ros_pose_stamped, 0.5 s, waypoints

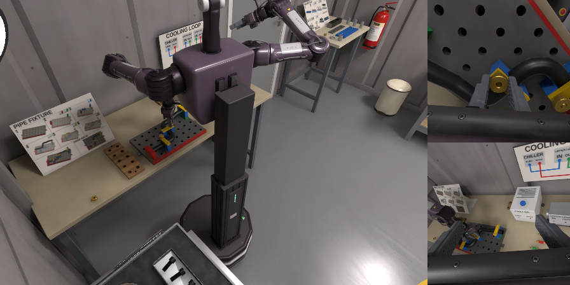R 374 -381 566, 62 61 -50, 51 -79 -33, 110. L 378 68 98, 0 0 -100, -76 65 0, 27. Base. Camera -759 553 1126, 58 -41 -70, -57 -82 0
right_pose: {position: {x: 0.3742, y: -0.3808, z: 0.5665}, orientation: {x: -0.849, y: -0.165, z: -0.418, w: 0.277}}
right_gripper: {position: 0.1100}
left_pose: {position: {x: 0.3781, y: 0.0676, z: 0.0981}, orientation: {x: 0.416, y: -0.909, z: 0.000, w: 0.000}}
left_gripper: {position: 0.0265}
base: {forward: 0.0000, left: 0.0000, turn_left: 0.000}

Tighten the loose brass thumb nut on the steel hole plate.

right_pose: {position: {x: 0.3745, y: -0.3810, z: 0.5663}, orientation: {x: -0.850, y: -0.165, z: -0.418, w: 0.276}}
left_pose: {position: {x: 0.3776, y: 0.0671, z: 0.0959}, orientation: {x: 0.422, y: -0.906, z: -0.002, w: 0.001}}
left_gripper: {position: 0.0415}
base: {forward: -0.0001, left: 0.0001, turn_left: 0.000}
